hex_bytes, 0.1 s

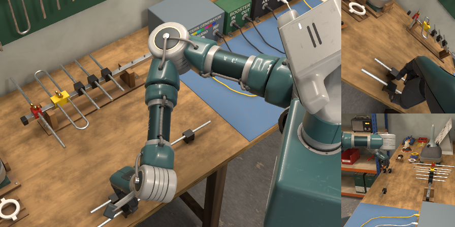R -110 1037 613, 0 100 0, -62 0 78, 18, tips 15 24 125, 15 70 125, 7 43 74, -10 40 66, -21 39 59. Base. Camera 1086, 0 76 65, 100 0 0

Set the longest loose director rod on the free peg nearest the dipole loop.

7F680683F800800800D08800800800800800800800800800800800800800800800800800800
